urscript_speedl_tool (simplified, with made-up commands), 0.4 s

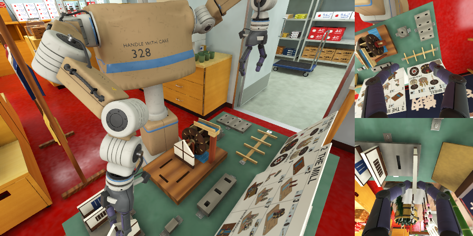R -176 471 216, -22 95 -22, 70 0 -71, 12, tips 0 -14 146, 0 14 146. L 286 235 689, 0 100 0, 87 0 49, 66, tips 0 42 146, 0 -41 146. Base. Camera 597, -2 55 84, 100 4 0

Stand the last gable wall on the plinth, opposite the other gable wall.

right: speedl(in_tool([0.000, 0.000, 0.000, 0.00, 0.00, 0.00]), a=5)
right: rq_move(255)
right: set_thumb([0.000, 0.018, -0.005])
right: set_index([0.000, -0.026, -0.010])
left: speedl(in_tool([0.000, 0.000, 0.000, 0.00, 0.00, 0.00]), a=5)
left: rq_move(121)
left: set_thumb([0.000, 0.000, 0.000])
left: set_index([0.000, 0.000, 0.000])
set_base([0.000, 0.000, 0.000])
